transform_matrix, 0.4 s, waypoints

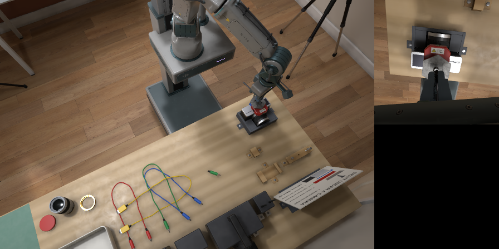R 507 88 993, 0 1 -100, 20 -98 -1, 4. Base. Camera 820 -374 1841, -37 17 -91, 46 89 -2
matrix: 0.979 0.204 0.000 0.507 0.204 -0.979 0.010 0.088 0.002 -0.009 -1.000 0.993; gripper: 0.004
base: 0.000 0.000 0.000

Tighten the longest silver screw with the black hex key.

matrix: 0.998 -0.060 0.003 0.508 -0.060 -0.998 0.010 0.088 0.002 -0.010 -1.000 0.994; gripper: 0.000
